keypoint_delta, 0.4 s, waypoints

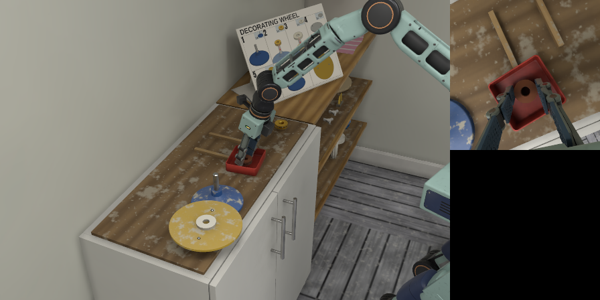R 27 972 1393, -24 95 19, 60 -1 80, 42. Camera 1018, -2 56 83, 100 4 0

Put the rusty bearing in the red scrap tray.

R500504500495500491507500508
